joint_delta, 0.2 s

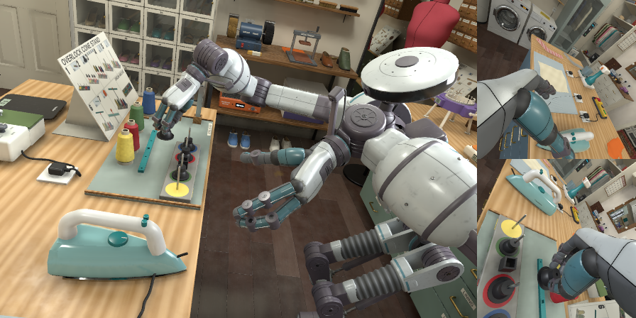R joints 117 33 -58 101 70 -78 -5, 818 -25 1022, 30 -11 -95, 48 87 5, 18, tips 21 37 153, 34 76 154, 9 75 155. L joints 46 99 19 142 -123 93 -15, 603 433 1163, 89 -13 -43, -3 -97 22, 119, tips 21 14 152, 30 -130 154, 6 -130 154. Torso joints 272. Base. Camera 684 951 1523, -9 -85 -51, -98 0 18

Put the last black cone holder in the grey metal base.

R522456485503481487547485t501512497i499494498m500495498 L502498500500500500498500 B500500500
